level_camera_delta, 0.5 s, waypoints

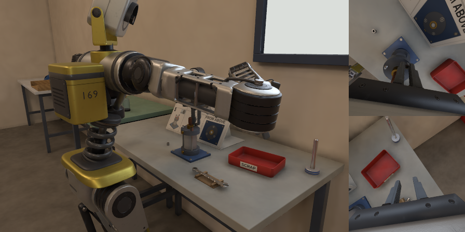R 276 274 777, 39 91 11, 28 0 -96, 32. L 91 327 1086, 0 100 0, 97 0 -25, 12. Base. Camera 473, 0 26 96, 100 2 0

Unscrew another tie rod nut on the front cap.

R500500500500500500500 L500500500500400500515 B500500500
